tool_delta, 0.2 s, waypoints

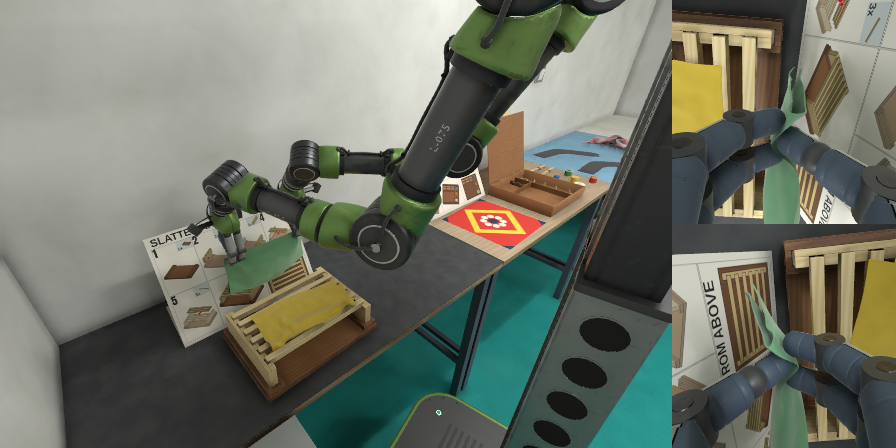R -121 499 815, 0 100 0, 64 0 -77, 0, tips 0 -4 142, 12 8 145, -12 7 145. L -266 500 695, 1 100 1, -63 0 78, 0, tips 0 4 142, 12 -8 145, -12 -6 145. Base. Camera 734, -1 51 86, 100 2 0

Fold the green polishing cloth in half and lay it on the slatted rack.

R498498500500499501500t500509496i500491496m500492497 L502500499500500499500t500493497i500508497m500508497 B500500500
